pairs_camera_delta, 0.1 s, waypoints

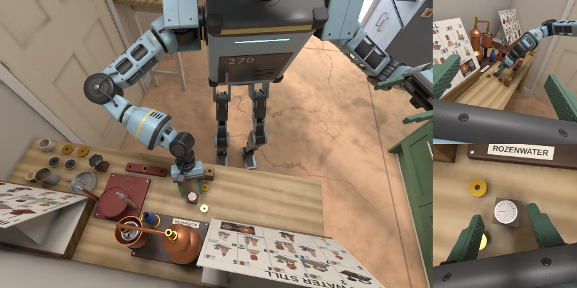R -94 182 867, 9 86 50, -98 16 -8, 57. L 462 -110 593, -96 26 -1, -23 -82 52, 110. Base. Camera 900, -1 -49 -87

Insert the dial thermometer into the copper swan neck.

R: position x=+3 y=+20 z=+11 rotation rx=+0.1 ry=-0.1 rz=+0.6 | L: position x=+0 y=+0 z=+0 rotation rx=+0.1 ry=+0.0 rz=-0.1 | base forward=+0 left=+0 turn_left=+0.0
